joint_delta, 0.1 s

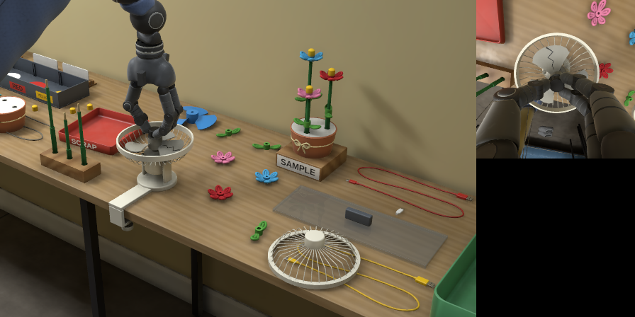R joints 3 140 -17 128 -48 31 -123, 470 -578 146, 0 0 -100, -28 -96 0, 14, tips 0 -20 175, 15 17 178, -15 17 177. Torso joints 452. Base. Camera -1004 -922 903, 87 9 -49, 11 -99 1

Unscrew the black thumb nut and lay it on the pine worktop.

R496519486502527505259486t500526487i500477490m500481492 B500500500
